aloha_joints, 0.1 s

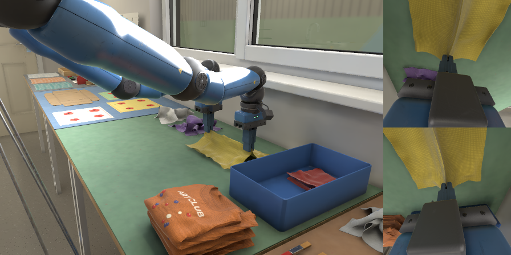R joints -19 57 32 0 -90 -72, 690 -12 836, 0 0 -100, 100 2 0, 2. L joints 0 46 54 0 -100 -89, 687 211 836, 0 0 -100, -100 -1 0, 2. Torso joints 598. Base. Camera 41 -688 1209, 51 80 -32, 84 -54 0
[-0.007, 0.810, 0.940, 0.003, -1.748, -1.554, 0.03, -0.323, 1.003, 0.563, -0.003, -1.566, -1.264, 0.03, 0.598, 0.000, 0.000, 0.000]

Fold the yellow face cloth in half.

[-0.007, 0.810, 0.924, 0.003, -1.732, -1.555, 0.02, -0.322, 1.011, 0.526, -0.003, -1.539, -1.265, 0.02, 0.625, 0.000, 0.000, 0.000]
